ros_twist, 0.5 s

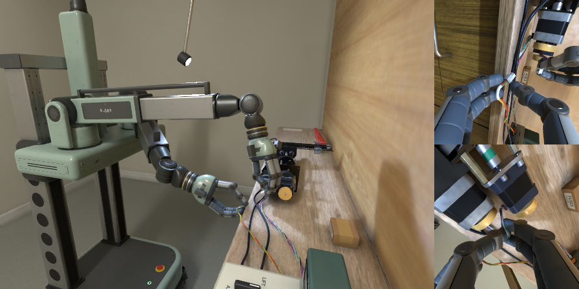R 759 -213 918, 28 -22 -93, 77 -53 35, 0, tips 0 -2 144, 12 1 146, -12 2 145. L 684 -238 867, 95 1 -32, 32 8 94, 9, tips 0 13 145, 12 -13 146, -12 -12 146. Camera 813 -854 1224, -30 92 -27, 95 31 0

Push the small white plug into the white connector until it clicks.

right_twist: {linear: {x: 0.000, y: 0.000, z: 0.000}, angular: {x: 0.00, y: 0.00, z: 0.00}}
right_gripper: {position: 0.000}
right_thumb: {thumb_x: 0.000, thumb_y: 0.000, thumb_z: 0.000}
right_index: {index_x: 0.000, index_y: 0.000, index_z: 0.000}
right_middle: {middle_x: 0.000, middle_y: 0.000, middle_z: 0.000}
left_twist: {linear: {x: 0.001, y: -0.003, z: 0.005}, angular: {x: 0.00, y: 0.00, z: 0.00}}
left_gripper: {position: 0.009}
left_thumb: {thumb_x: 0.000, thumb_y: 0.000, thumb_z: 0.000}
left_index: {index_x: 0.000, index_y: 0.000, index_z: 0.000}
left_middle: {middle_x: 0.000, middle_y: 0.000, middle_z: 0.000}
